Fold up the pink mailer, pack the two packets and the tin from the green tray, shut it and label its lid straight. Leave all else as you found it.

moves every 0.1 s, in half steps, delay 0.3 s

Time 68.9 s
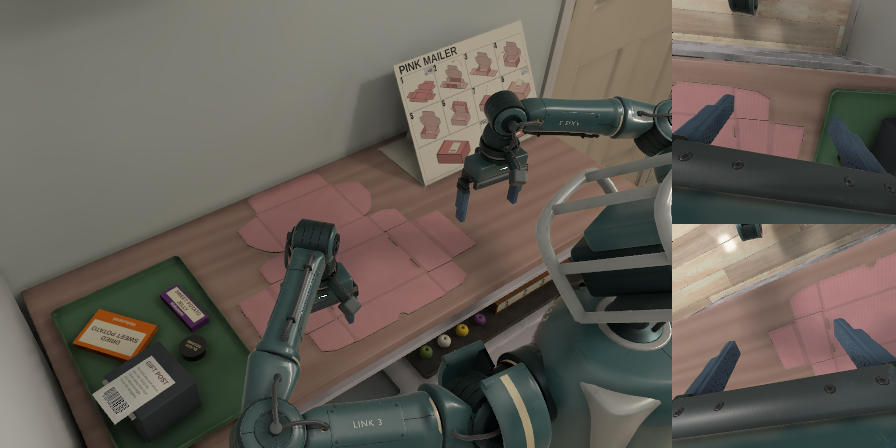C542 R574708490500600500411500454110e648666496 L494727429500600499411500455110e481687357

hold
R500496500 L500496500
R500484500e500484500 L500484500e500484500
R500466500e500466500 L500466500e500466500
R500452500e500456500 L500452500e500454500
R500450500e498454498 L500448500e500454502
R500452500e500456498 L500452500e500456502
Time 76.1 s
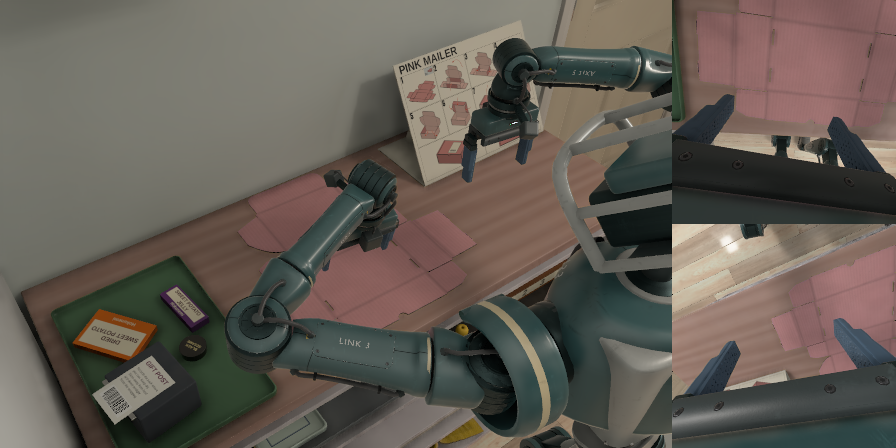C542 R574684490500600500411500454110e648642496 L509713461488597523589500545110e477672386

B511518540
B512521546
B510519540
B506511524
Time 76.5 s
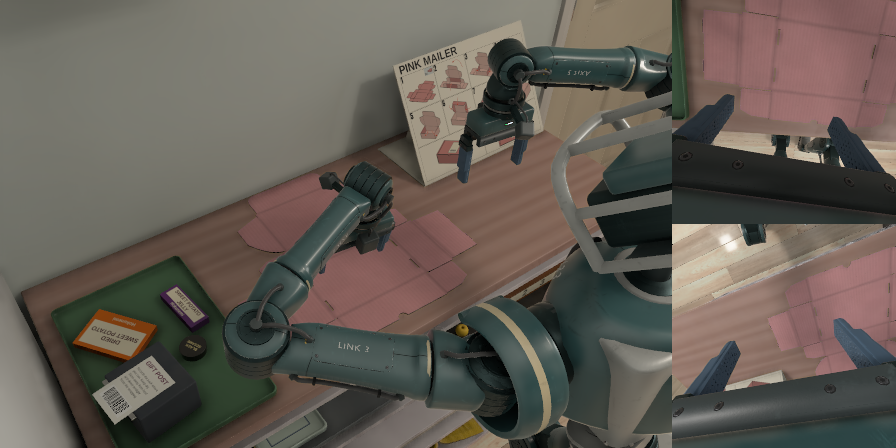C542 R569684489499600500412499452110e642642497 L505713458487597523588500548110e475672381

hold
hold
hold
hold
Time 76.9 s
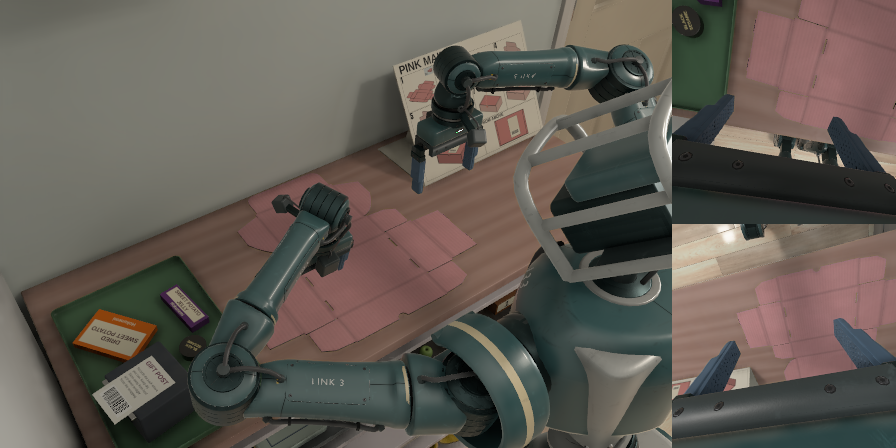C542 R549684484500600500419500442110e622642500 L488713445485597521582500558110e468673366

hold
hold
R500502502500504500500 L500500502
R493508515500520502500 L493504515
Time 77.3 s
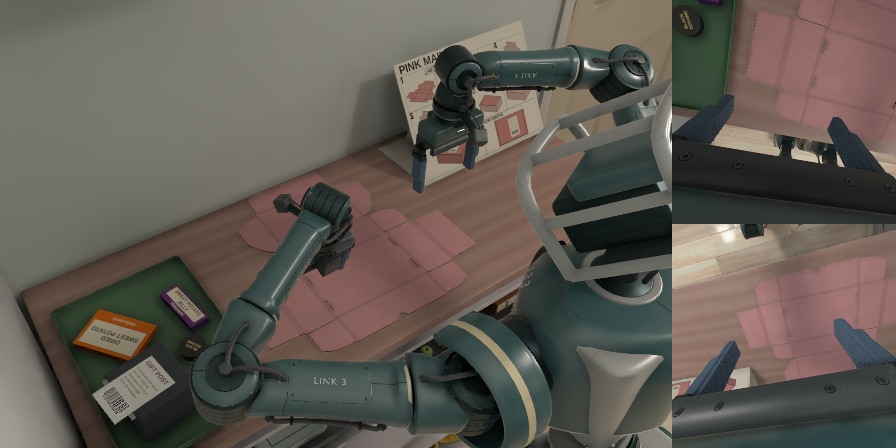C542 R550684484500600500418500442110e622642501 L489713446485597521582500557110e469673367

R488516530501540504500 L488508532500500500493
R486522544501556504500 L479512557500500498500
R483526548501566506500 L469514578502500498489
R481528549501568506500 L463518589502500498500
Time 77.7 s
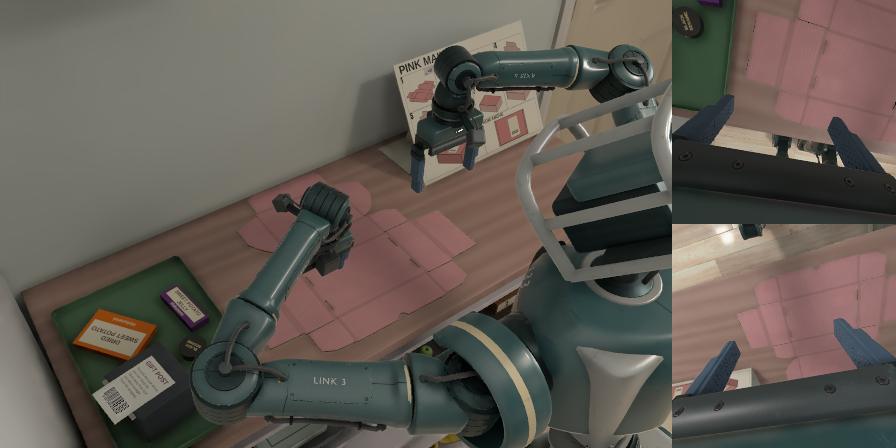C542 R549685485499600500415499447110e622642501 L489713447485597521582500558110e469673368

R480526551503568507500e498500500 L463520593502500498495
R480526551503570507500e494498497 L462520597502500498500
R481526549503570507500e492502499 L462518597502500498495
R479528547503568507500e486506499 L462518595502500498500
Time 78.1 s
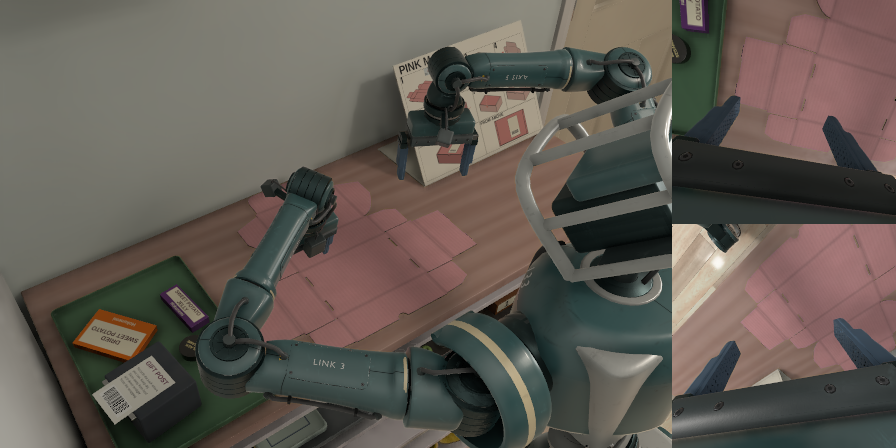C542 R546690495496600502401496491110e622644502 L482717462486597522582499558097e469674379

R477528547503568507500e482506499 L462520595502500498493
R472528544501568508500e474506495 L463520593504500499500
R470528543501568508495e470510495 L466516585
R466530541502568511500 L474512566
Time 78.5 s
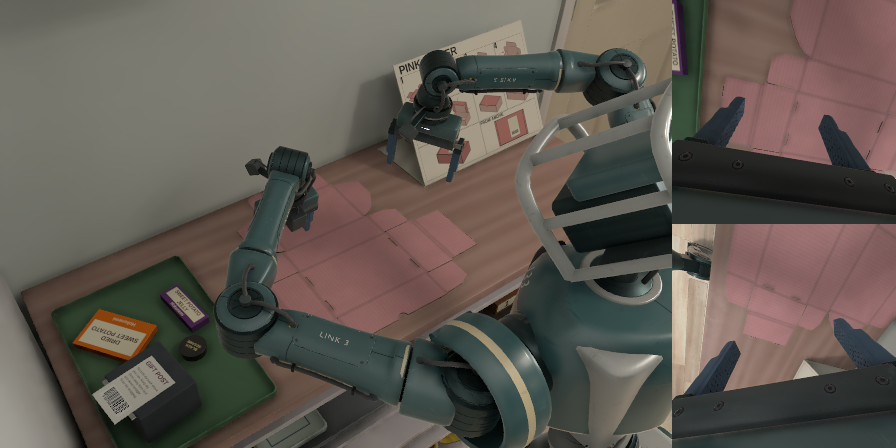C542 R541696506493600507409491541110e620644501 L474721482488597522582497558087e473675396

R463530538501566516487 L484506544502500500500
R457530535500564522500 L492502523
R453530534499564526492 L497500508
R451530534501564527500
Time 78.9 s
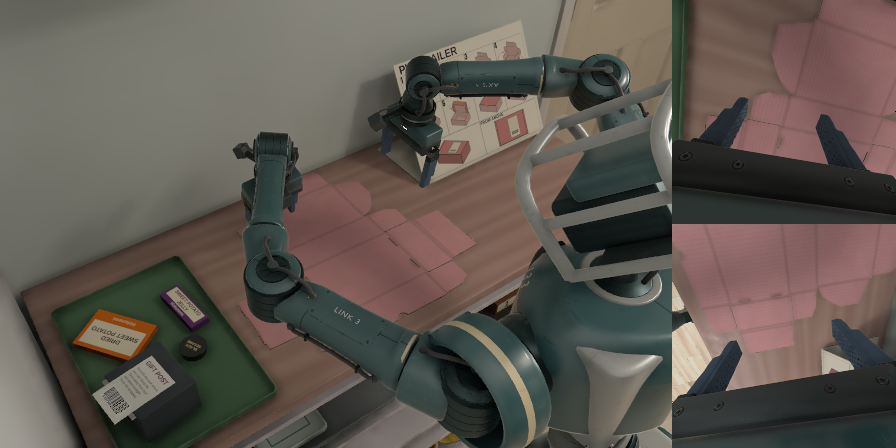C542 R534702515491599511442486580105e614646500 L466725499489597523582495557080e481677413

R449530533501564527492
R446530529501562529500
R444530528501562529492
R444532528499564528500
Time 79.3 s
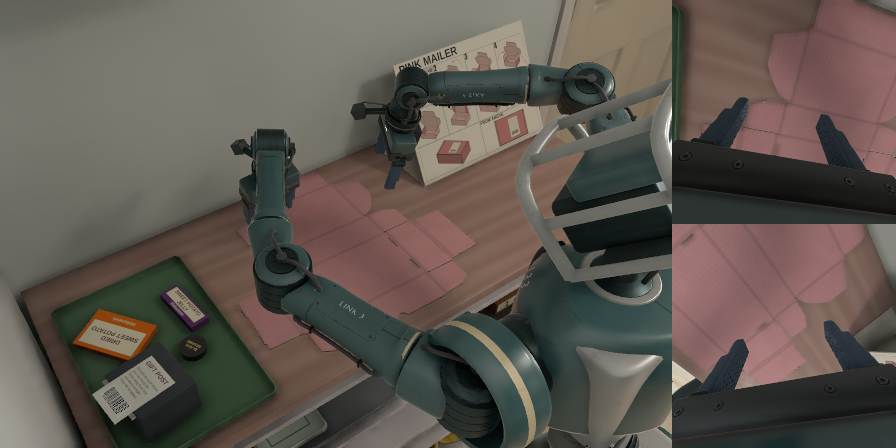C542 R524709523480597517489481598089e609650500 L465726502489596524582495557080e483677415

R444532528499564528492e447518476
R444532528501564527500e445524469
R446528529501562527495e439534468
R453526524500554524500
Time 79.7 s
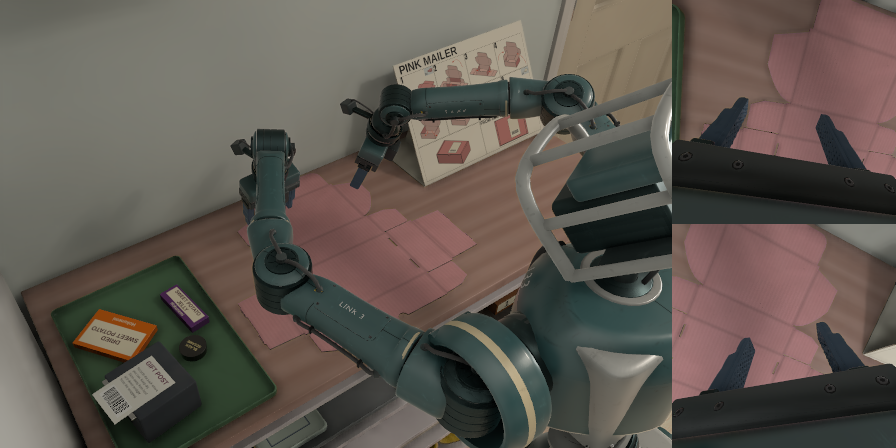C542 R512716529472592528539485591073e600655498 L465726502489596524582495557080e483677415

R462520519501542518500
R480512511502524511500
hold
hold
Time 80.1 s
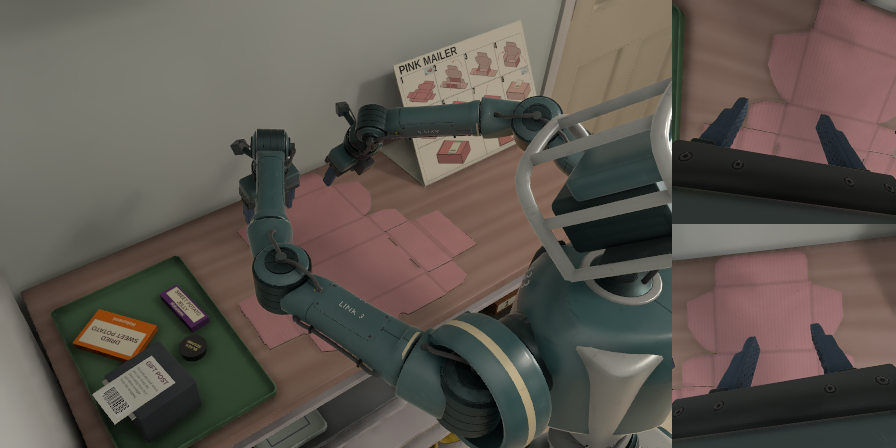C542 R501722534470586541577497564060e588662491 L465726502489596524582495558080e483677415

R502498500500500500500
R500502500
R500518502
R502536502e502530511
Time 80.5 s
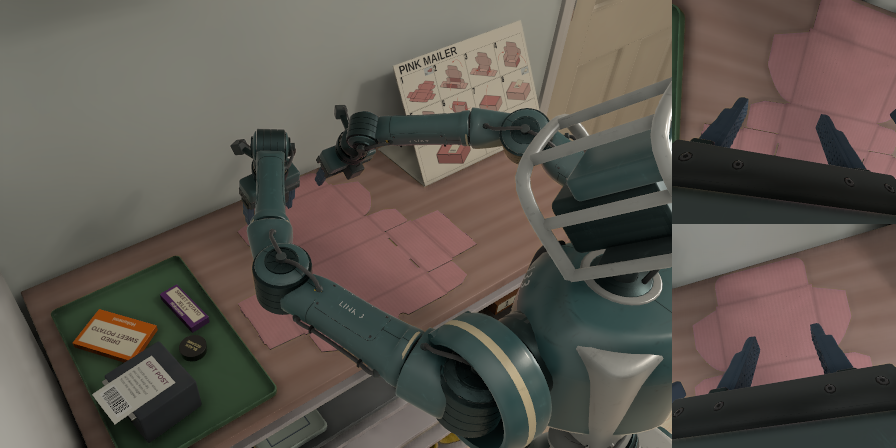C542 R498723536470585544583500556060e585665488 L465726502489596524582495557080e483677415

R501558504e502546513
R503576505
R501582504
R501578504500500500500
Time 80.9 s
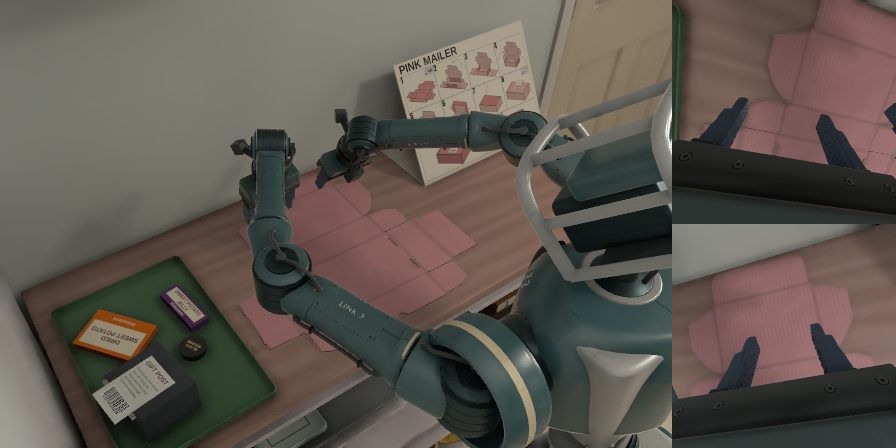C542 R498727536471585544583500556060e585668489 L465726502489596524582495558080e483677415

R502566502
R502548502
R502534502e498530498
R500526500
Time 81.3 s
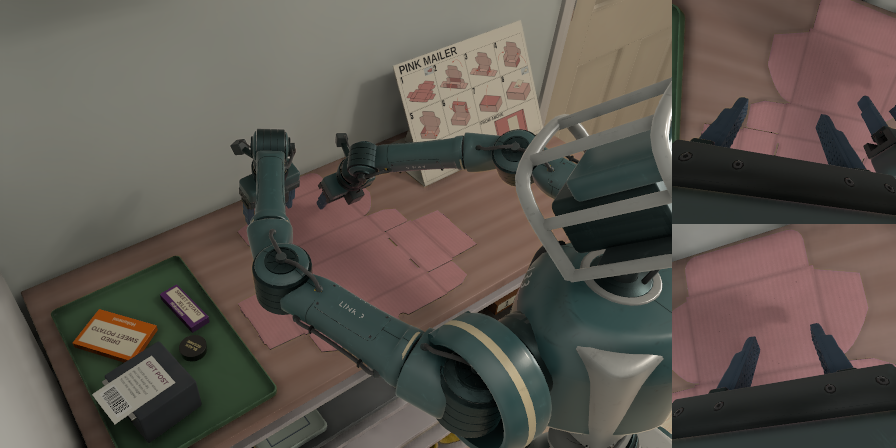C542 R498744537471585544583500555060e583679490 L465726502489596524582495558080e483677415

R500514500
hold
hold
R500514498
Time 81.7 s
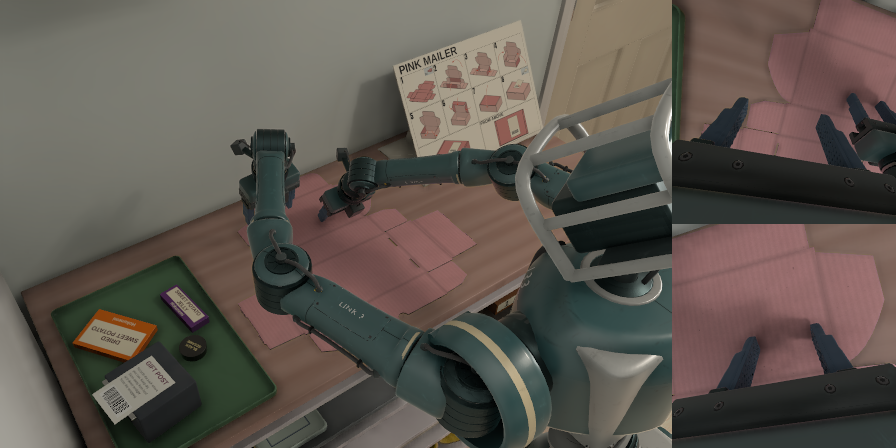C542 R499752538471585544583500555060e583685489 L465726502489596524582495558080e483677415

R504520499
R520524493
R537524486
R553526479497498495500
R559528476e548478539
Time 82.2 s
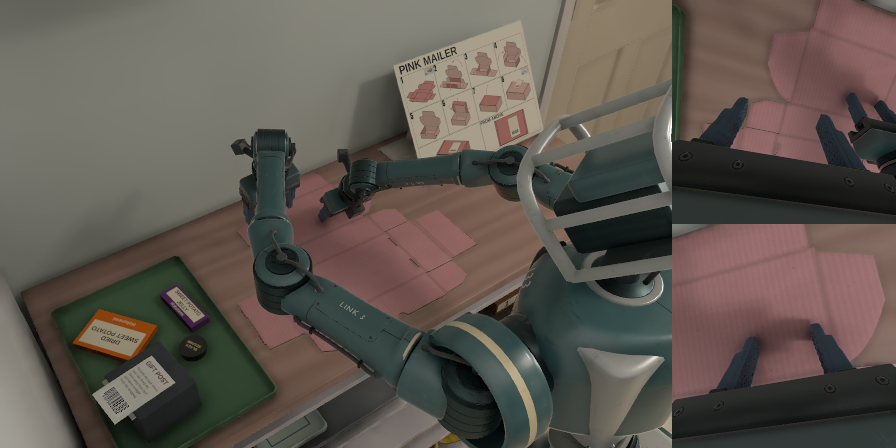C542 R499752538470584545583500555060e583685489 L465725502489596524582495558080e483677415

R561530477e550490538
R561532477493500495500
R561532477
R563534477
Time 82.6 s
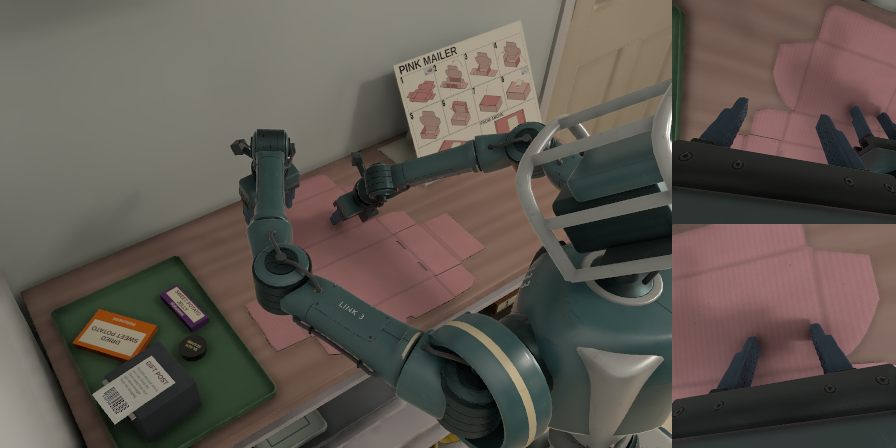C542 R507752535468583546582500557060e591678496 L465725502489596524582495557080e483677415

R559534478493502495500e540504524
R552536481491502494500e539514521
R537536486e524520515
hold
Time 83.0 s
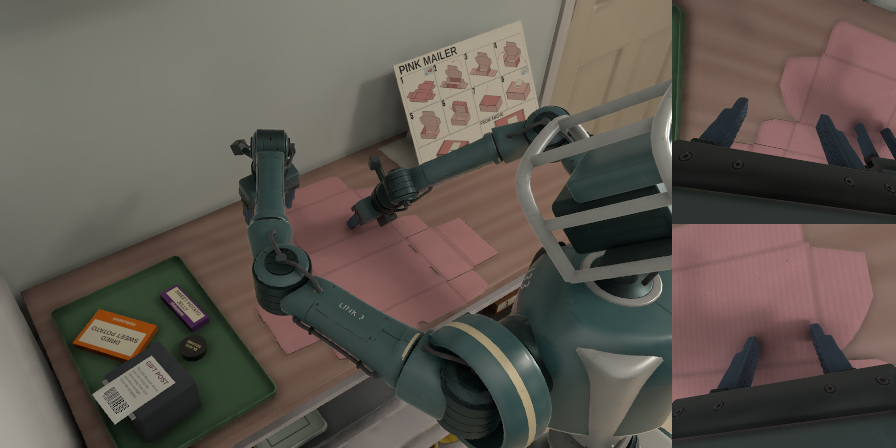C542 R516752531467582546581500558060e600673502 L465725502489596524582495557080e483677415

hold
hold
R520516493 L504514513502500502500
R515500495 L510530524503502505489
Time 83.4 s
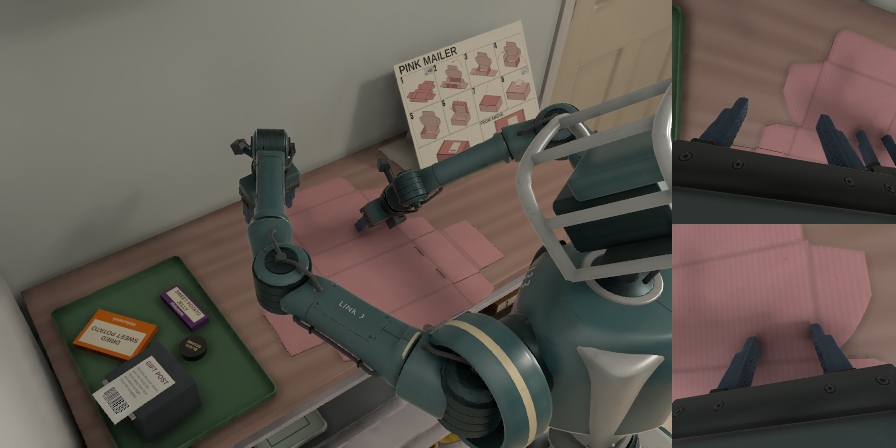C542 R520752530466582546581501559060e605673505 L465725502489596524582495557080e483677415

R495488505495506495500 L517552540507504507500
R470480517496510497500 L521566551510506512485
R460492517498512500500 L522576555512508514500
R467514514500510500500 L521576553512508514500
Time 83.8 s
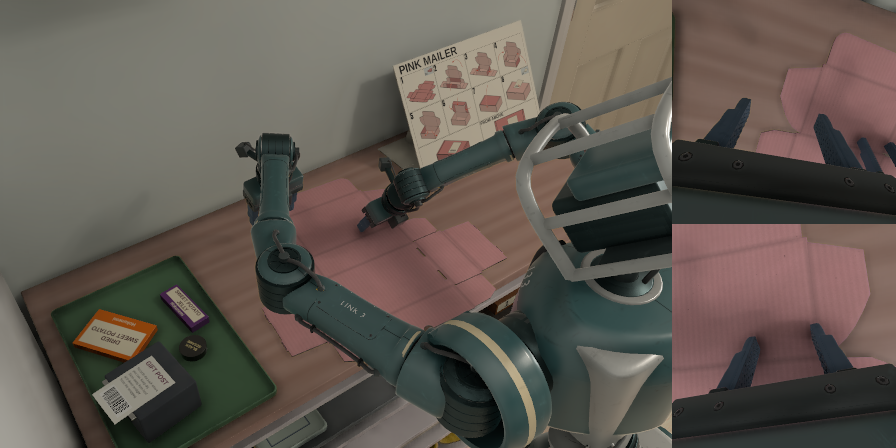C542 R521752530469584544582500558060e606673505 L466730505487596526582496557071e484679417

R480524509 L516568535508506510500
R493524505500502500500 L509556518
R500528502 L503542507
R500536502 L497534504
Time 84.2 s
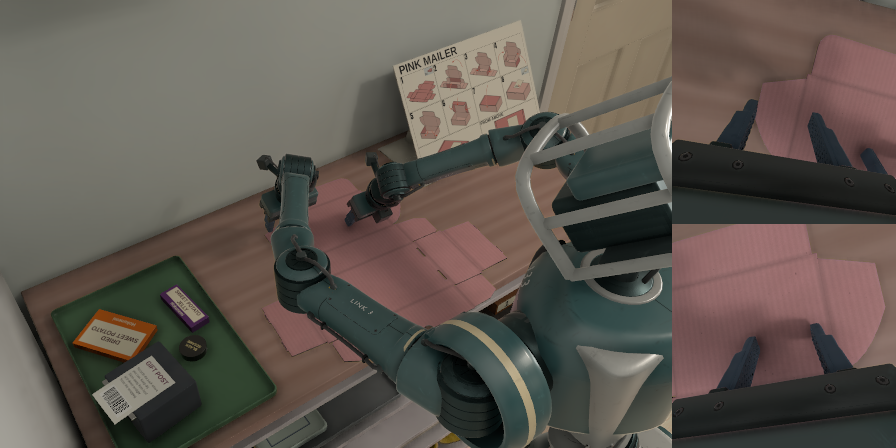C542 R514752533473585545586500552060e599676502 L471746517480592534586500552060e489686423

R500538502 L497530504
L497526504
L497520504
hold
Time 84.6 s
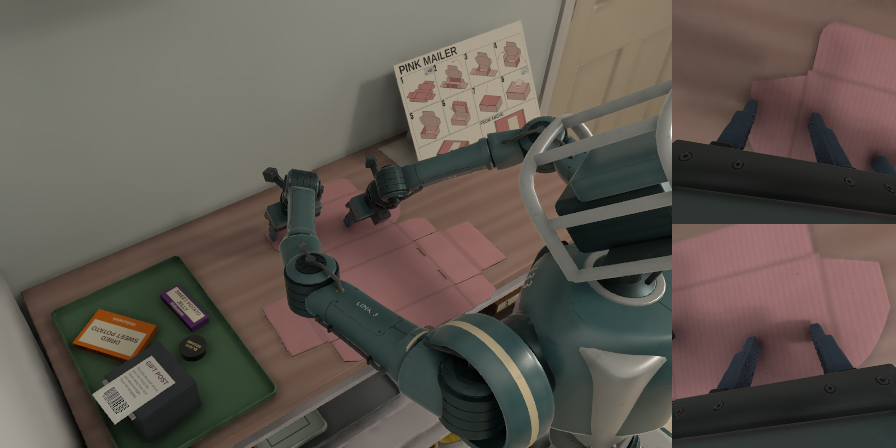C542 R514752533472584547586500551060e597678501 L472754517479591535586500551060e492691425

hold
R509538498496498497500 L503514496498498498500
R518538491496494497500 L510514488498496498500
R527540487496492497500 L518516481498494498500
R534540480495492495500 L523516476498494498500
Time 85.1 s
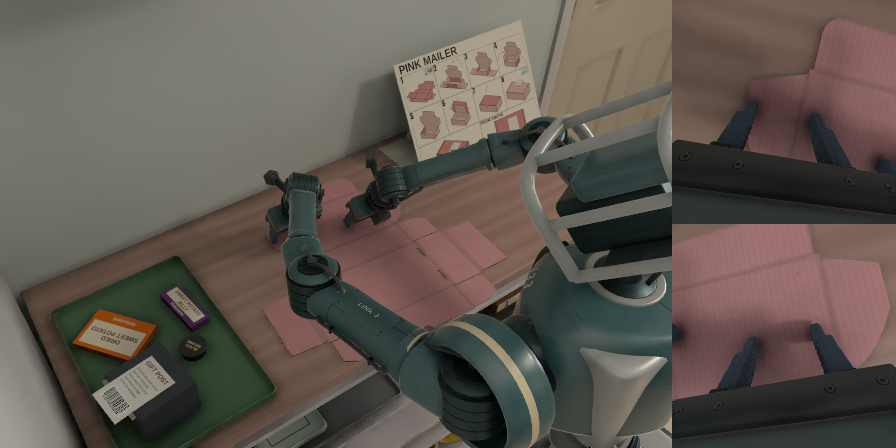C542 R514752533472584547586500551060e597678501 L472755517478591535586501551060e493692426

R539540477493492495500 L525516476497492495500
R539542477493494495500 L523516476
R532542481491498492500 L522518478497494495500
L520518477497492495500
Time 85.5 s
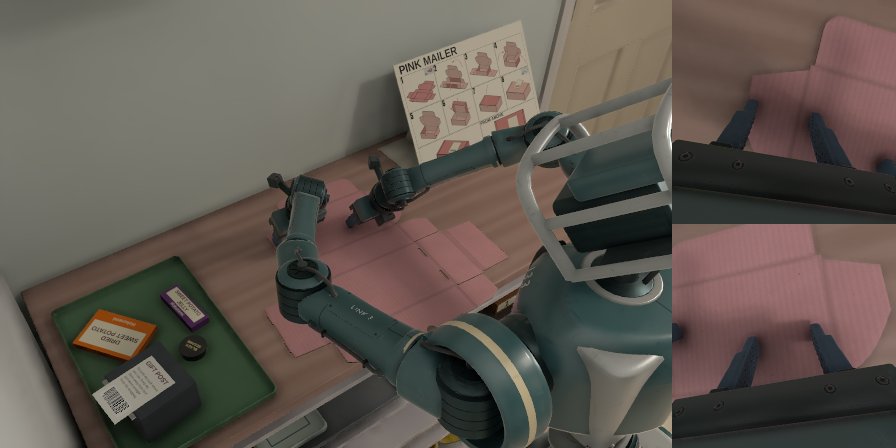C542 R515752532468582547583500555060e601676503 L474755515476590536585501553060e489692422

L515518484
hold
L507518493
hold
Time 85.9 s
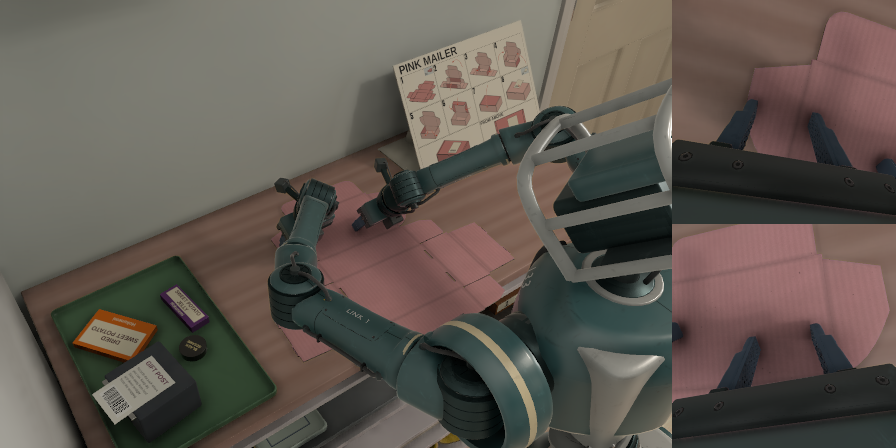C542 R518752530466582546581500559060e604675505 L478755511475590535582501557060e486691419

hold
L505504495
L503492496495500495508
L491486504492502490500
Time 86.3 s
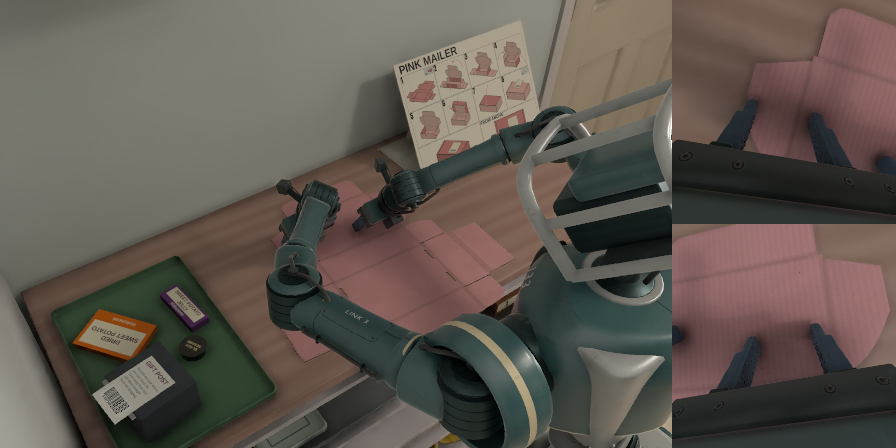C542 R518752530467582546581500559060e604675505 L479755511475590535582501557060e486691419

L477486516490504486515
L470496519487508483500
L470506519487510483500
L479512514490506488500
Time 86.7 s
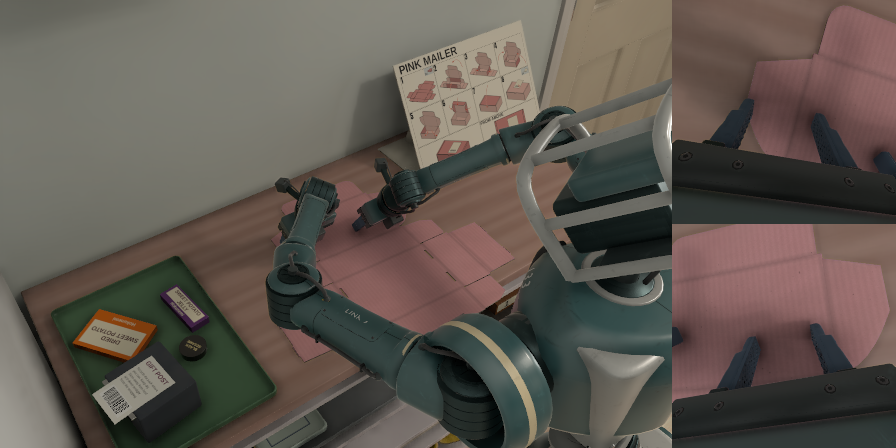C542 R518752530467582546581500559060e604675505 L478753510478592532582500557068e486690419

L491516506
L497518504
L498520502
L499514504
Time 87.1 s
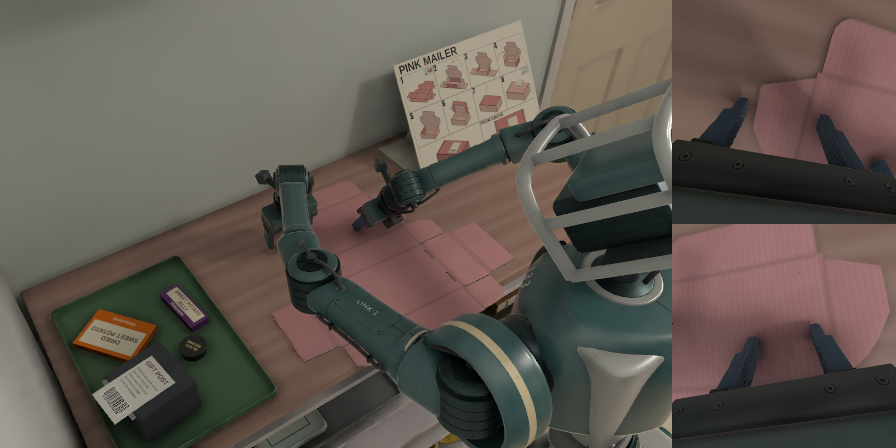C542 R518752530467582546581500559060e604674505 L473753513490596525585495553080e494691428

hold
hold
L505510505
L511508508
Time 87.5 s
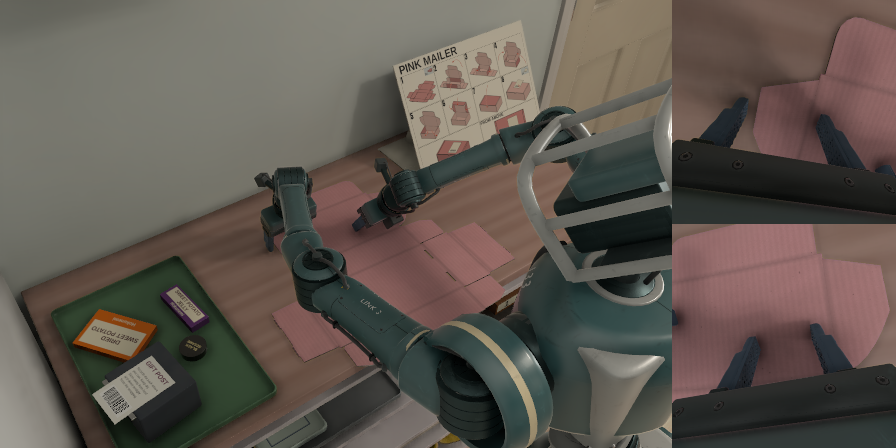C542 R518752530467582546581500559060e604675505 L472755513490596525585495553080e496692429

L516506511
L522502512
L514496511
L507490507503500494500
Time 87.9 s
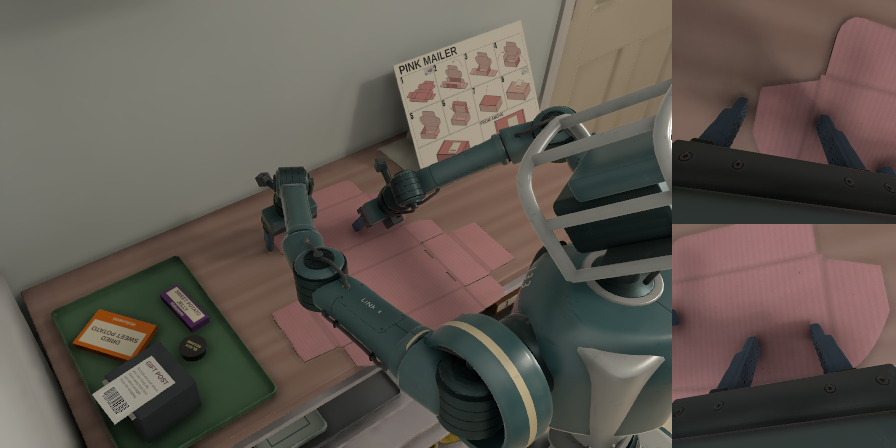C542 R518752530467582546581500559060e604675505 L472755514489596524585496553081e496692429

L507478507506502489500
L509470508510502481500
L511466508515500474500
L514464511518500469495
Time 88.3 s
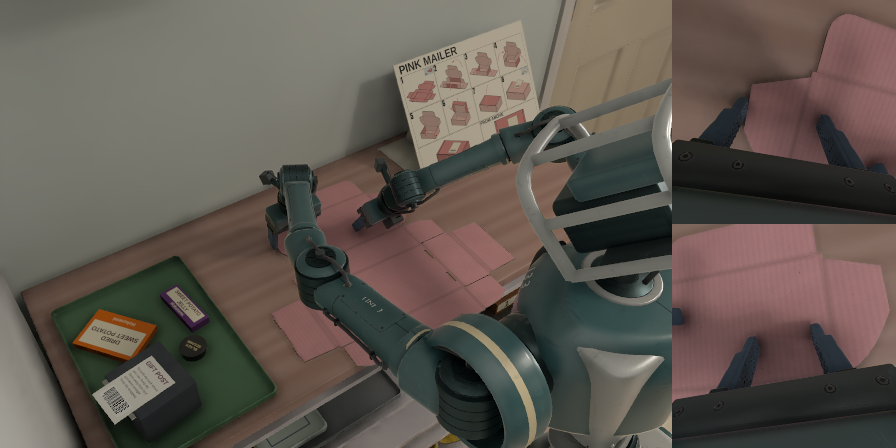C542 R518752530467582546581500559060e604674505 L475754515490596525585495553081e496691429

L516466511520502467500
L518468511520502467483
L516474511518502471500
L518486513513502476479
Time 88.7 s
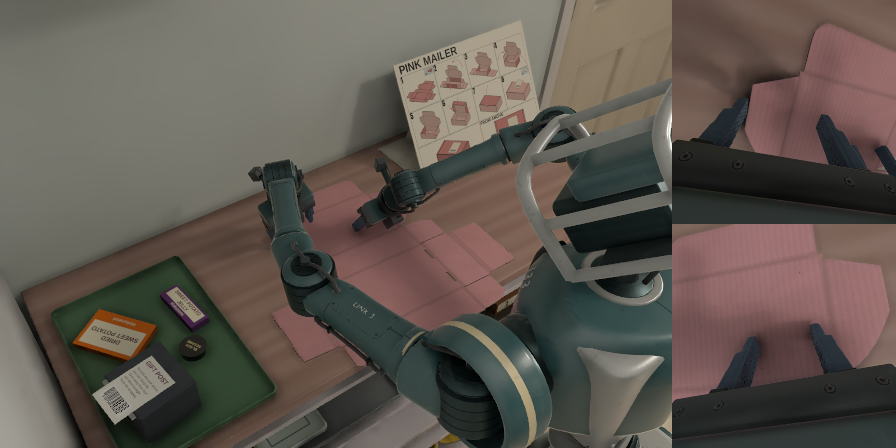C542 R518752530467582546581500558060e604674505 L475748515506594534582477552078e492690425

L518508513507502483500
L516528511504500491479
L514544511503500494500
L514558511503502492478
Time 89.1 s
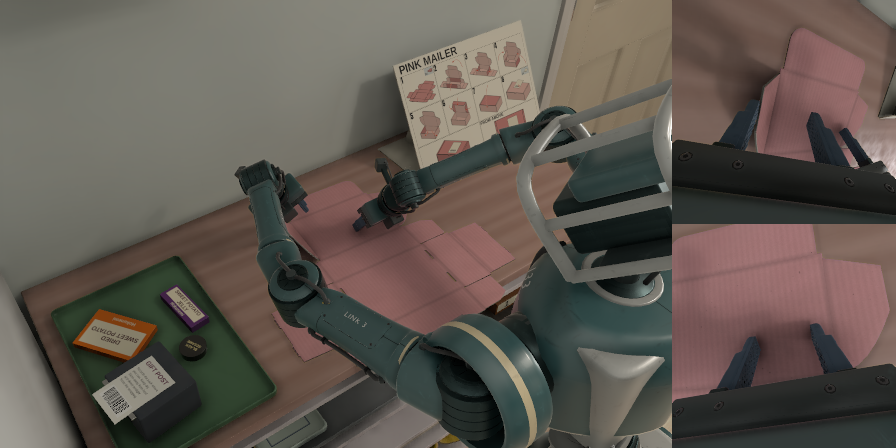C542 R518752530467582546581500558060e604675505 L476741516523586545576455547052e488691421

L514568513502502490500
L516574513502502490478
L518574513
L520574514
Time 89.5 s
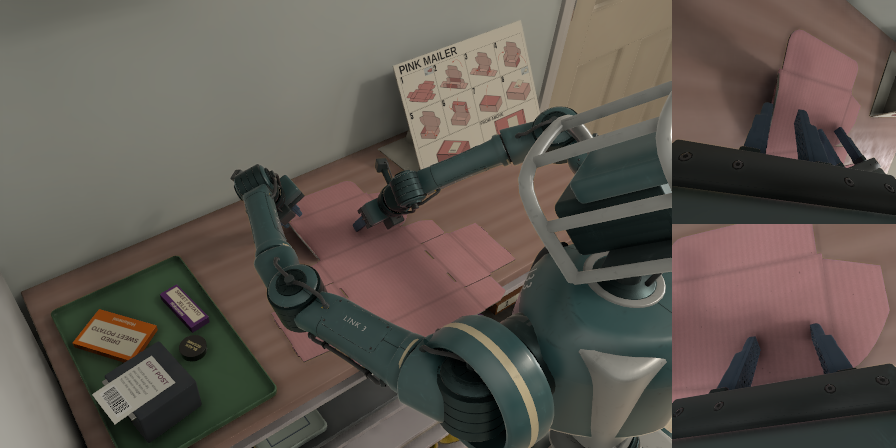C542 R519752530467582546582500558060e604675505 L475741515525584548574451546022e487693420

L523570517497504495500
R498510510498500500500 L498510510498500500505
L502508513
hold
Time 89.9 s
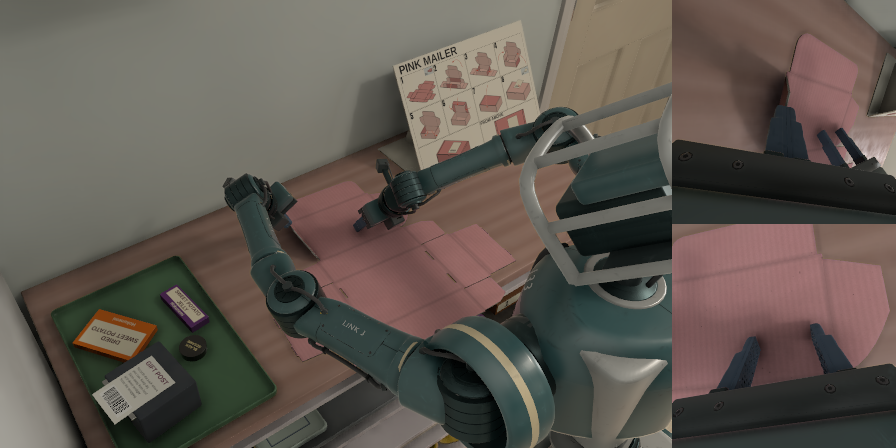C542 R519752530467582547582500558060e604675505 L472743514528582551572447545000e487695419

L498504502
hold
L498500500500500500514
R502514502 L495500495
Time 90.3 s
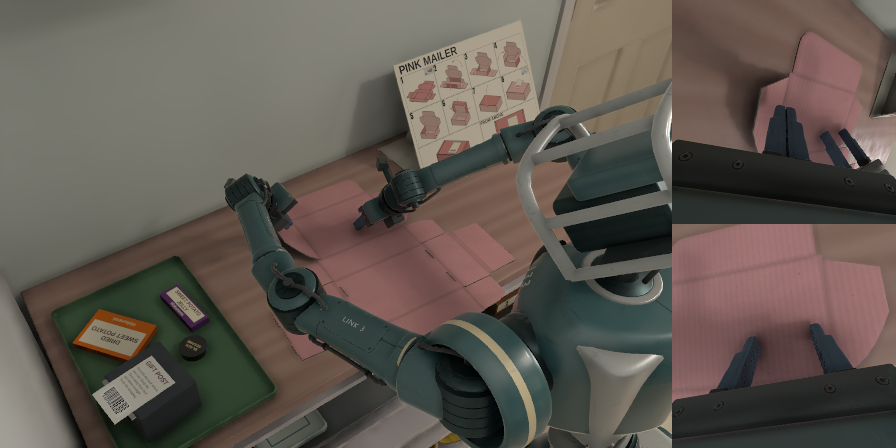C542 R519752531467582547582500557060e605674505 L473745515528582550573448545000e488695420

R500520502 L488496490500502498521
R500526500 L482494485498502498500
R500532500 L479492484498502498513
R500534500 L484502489
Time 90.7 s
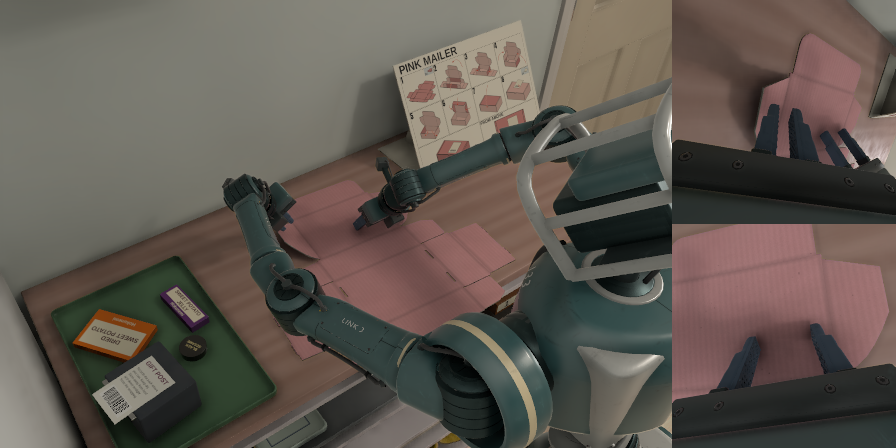C542 R519752531467582546582500557060e604674505 L472744514528582550573448545014e487695419

L491516494498502500500
L500532502
L508540510
L518540515
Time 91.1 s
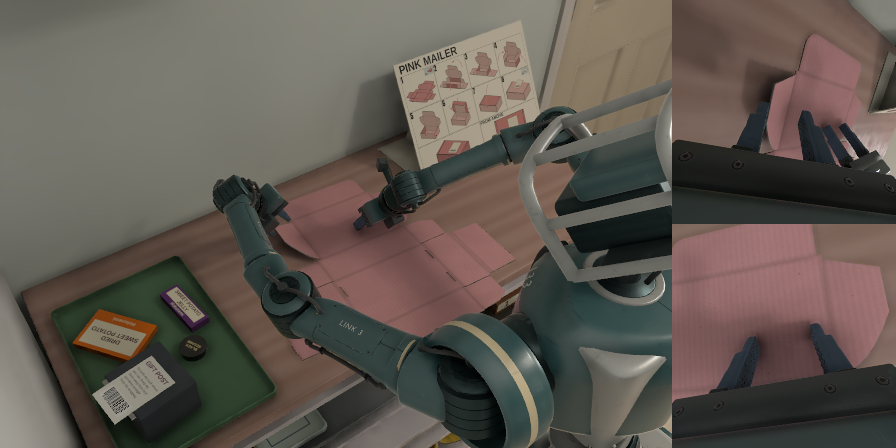C542 R519752531467582547582500557060e604675505 L469742510530582549572447544036e485694417

L523530518500500500491
L523518518
L521510516500500498482
L523508517
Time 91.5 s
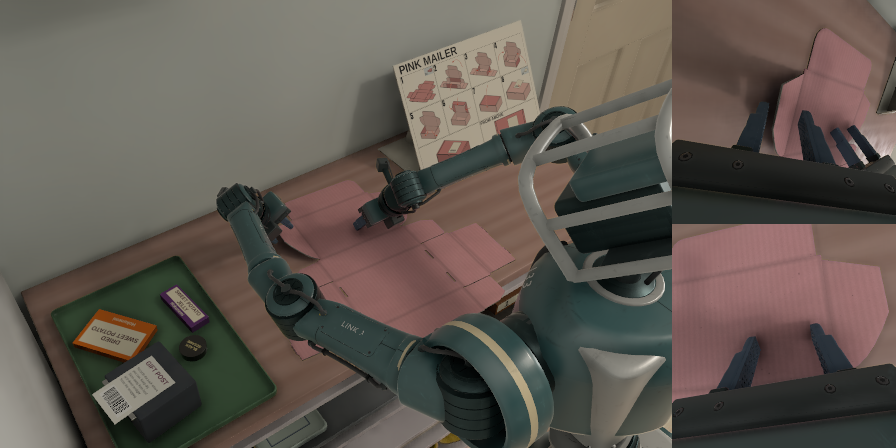C542 R519752531467582547582500557060e604675505 L471748511530582549573447544036e487697418

L521508516498500500482
L514508513498500500500
L503510507
L497510504
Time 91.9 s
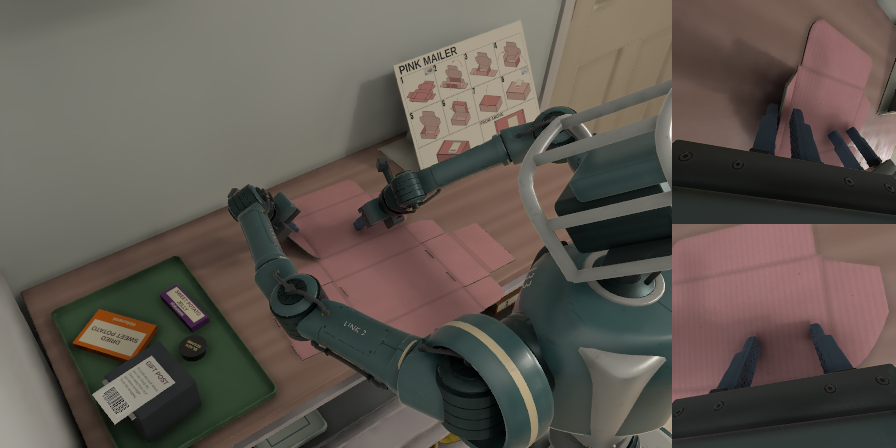C542 R519752531467582547582500557060e604675505 L476750514530582549573447544015e488698419

hold
hold
R500518500
R500502498
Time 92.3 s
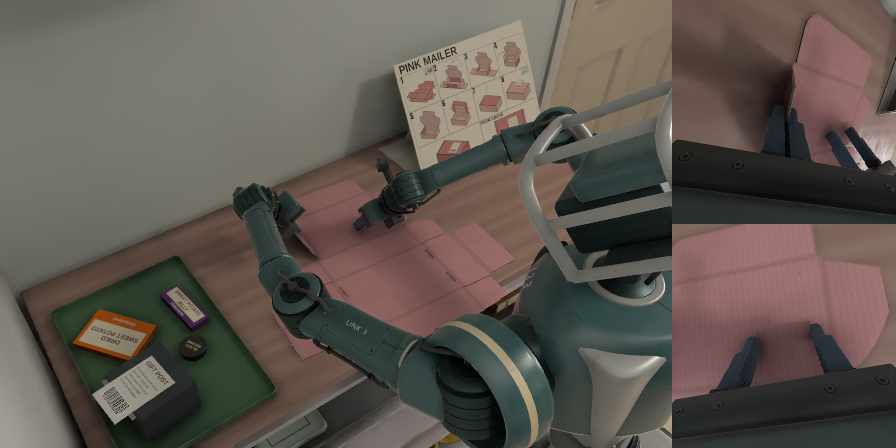C542 R519752531467582547582500557060e604675505 L477750515530582549573447544002e489698420

R507488485 L497510504
R514476466498500500511
R527480442498502500500
R537494421498504498512e514472503
R541500410496504497500e506474499
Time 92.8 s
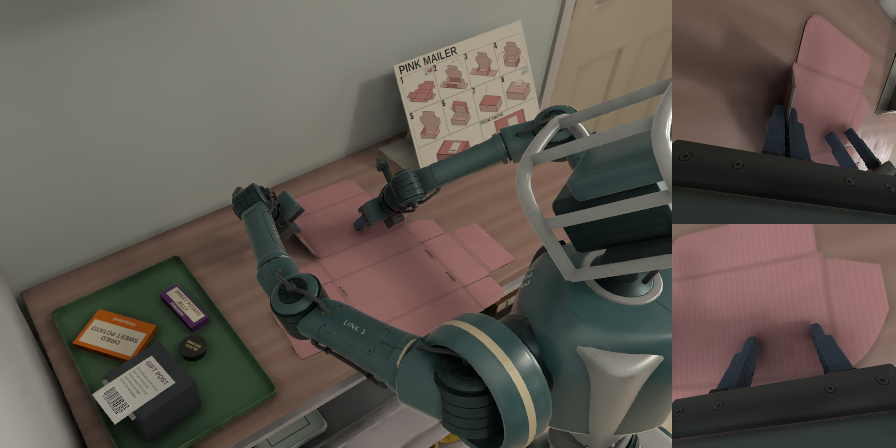C542 R519751529468583546582500557060e605674505 L477750516531581549572446543002e489698420

R544500406496504497508e501478496
R544502406498504498500e497486495
R544502404498504498509e493490495
R542502404496504497500e485490491
